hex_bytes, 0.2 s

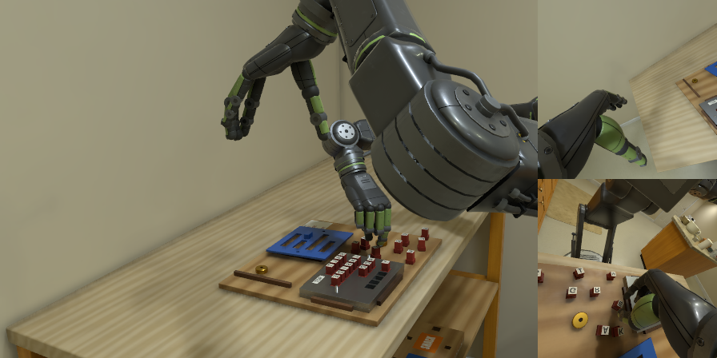R 196 455 1109, 0 100 0, 42 0 -91, 11, tips 15 28 124, 16 65 125, 6 44 74, -10 40 66, -21 39 59. L 9 146 744, 0 100 0, 91 0 -41, 96, tips 15 12 123, 21 -106 124, 4 -106 125, -13 -107 122, -28 -104 102. Base. Camera 515, -1 27 96, 100 5 0

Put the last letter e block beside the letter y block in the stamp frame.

804804820800800800E22800800800800800800800800800800800800800800800800800800800800800000800800800800800800800800800800800800800800800800800800
